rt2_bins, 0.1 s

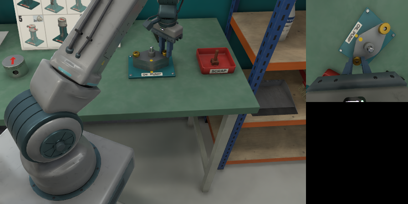R 613 -46 70, 0 0 -100, 37 93 1, 25. Base. Camera -134 -303 625, 64 26 -73, 38 -92 0

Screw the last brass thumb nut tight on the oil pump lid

0 128 128 128 128 127 86 255 128 128 128
